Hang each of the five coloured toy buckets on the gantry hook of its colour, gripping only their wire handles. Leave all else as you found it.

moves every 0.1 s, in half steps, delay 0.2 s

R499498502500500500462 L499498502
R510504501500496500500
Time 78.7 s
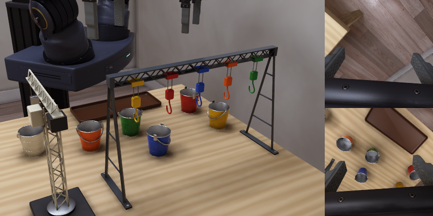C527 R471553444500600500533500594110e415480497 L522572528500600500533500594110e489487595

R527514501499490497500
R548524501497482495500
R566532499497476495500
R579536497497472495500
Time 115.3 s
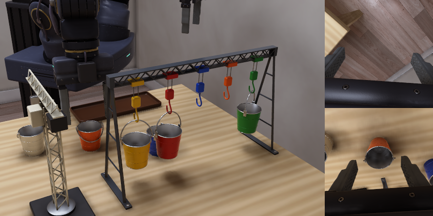C527 R464593416506598483593501537071e442488486 L522572528500600500533500594110e489487595

hold
hold
hold
R497498501500500500482
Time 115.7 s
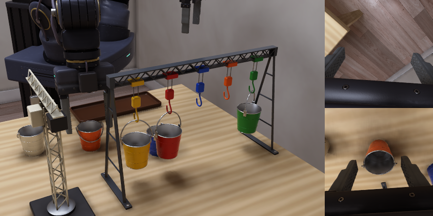C527 R464597415506598483593501537071e444490484 L522572528500600500533500594110e489487595

hold
R499498502
hold
hold
hold
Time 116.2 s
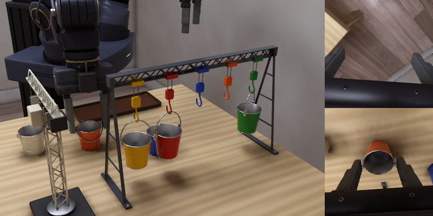C527 R464597415506598483593501537056e444490484 L522572528500600500533500594110e489487595

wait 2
R508478503493498496500
R518458504482496492500
R535444508475492487500
R552444509471490486500
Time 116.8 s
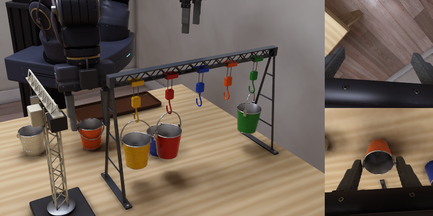C527 R466594415508598480592500538055e443489485 L522572528500600500533500594110e489487595

R566448510467490485500
R576458511469490485500
R587464512469490485500
R592470514468490483500
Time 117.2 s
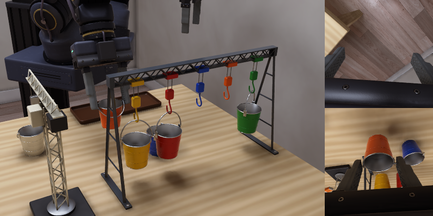C527 R478583417520589460590500545055e436483494 L522572528500600500533500594110e489487595

R596474516468490483500
R595478513470490482500
R595482513470490482500
R590484509468490481500
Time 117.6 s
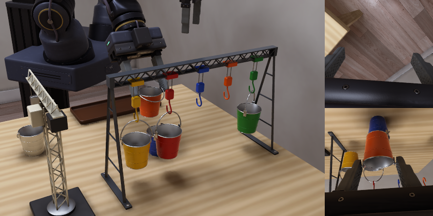C527 R498577419534575443586500551055e444482502 L522572528500600500533500594110e489487594

R583484509469490479500
R572486505471490480500
R556488504474492483500
R540488501480494485500
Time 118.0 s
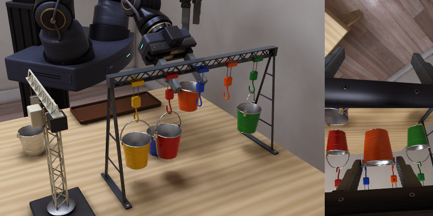C527 R518574421548554431582500557055e460486510 L522572528500600500533500594110e489487594

R521492501487496489500
R504496501
hold
hold
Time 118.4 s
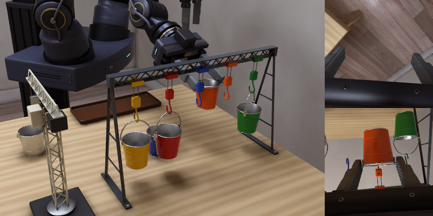C527 R525573421555541427580500560055e470492513 L522572528500600500533500594110e489487595

hold
hold
hold
hold
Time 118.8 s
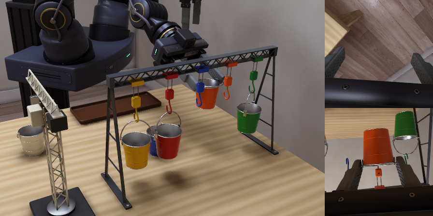C527 R525573421555541427580500560055e470492513 L522572528500600500533500594110e489487595

R504496493500498500500
R508496484
R508496482
R509500486
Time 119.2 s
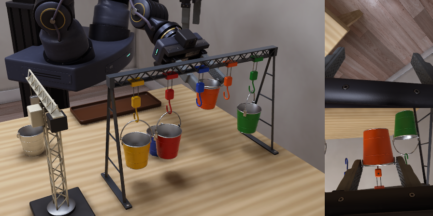C527 R526572420556541428579500561055e470492512 L522572528500600500533500594110e489487595

R507504492
R502508494
R501512498
R501518498
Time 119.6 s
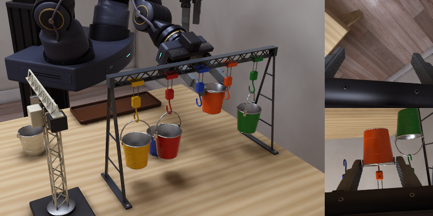C527 R528573416556541428579500561055e471493509 L522572528500600500533500594110e489487595

R503520497504500501500
R504522495507500504500
R503520492506500506497
R506518489506500506500
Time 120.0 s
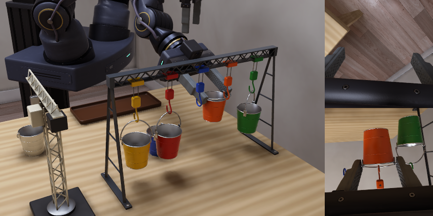C527 R528578415555543428579500561056e473495507 L522572528500600500533500594110e489487595

R508516488509500505500
R508512488509500505500
R508508488506500506500
R506504487504500506500
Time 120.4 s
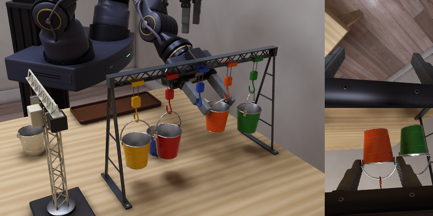C527 R530582413553549431579500561056e473497503 L522572528500600500533500594110e489487595

R504500493503500503500
R501498498502500501500
hold
hold
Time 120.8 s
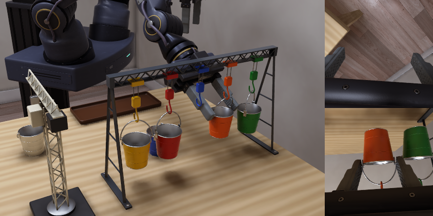C527 R531583410551553433579500561055e472498499 L522572528500600500533500594110e489487595

hold
R497498503500500500504
hold
hold
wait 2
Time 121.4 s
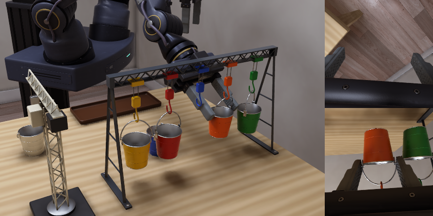C527 R531583410552553433579500561055e472498499 L522572528500600500533500594110e489487595

R499496502
hold
hold
hold
hold
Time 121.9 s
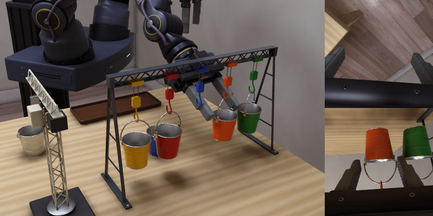C527 R531583410552553433579500561059e472498499 L522572528500600500533500594110e489487595

hold
hold
R492496512
R483494526
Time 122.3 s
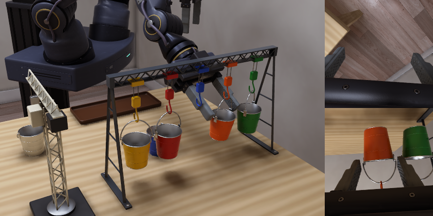C527 R531583410552553433579500561059e472498499 L522572528500600500533500594110e489487595

R472488539
R466484544502498501512
R476490534510492508500
R486500516516484514500
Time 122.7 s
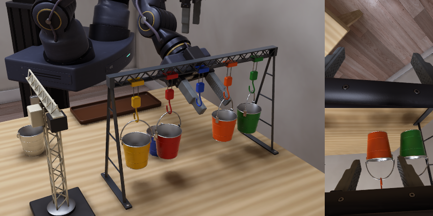C527 R527582416552553433579500561059e470495502 L522572528500600500533500594110e489487595

R484504505521480520500
R476502502521478520500
R466496499517478518500
R460496495515480518500
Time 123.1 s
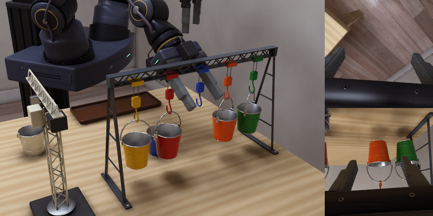C527 R523582419552567447571500570071e456489494 L522572528500600500533500594110e489487595

R452498492515478518500
R448502493515474518500e434516457
R446504492513474517500e453514469
R446508492513474519500
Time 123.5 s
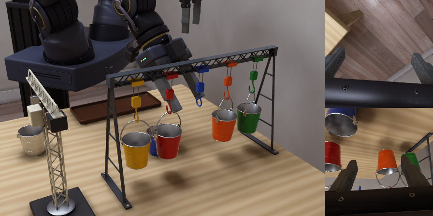C527 R514583418549579463559501581071e435491479 L522572528500600500533500594110e489487595

R449510489512474521500
R454512491510474520500
R463512492509474522500
R471512492508476522500
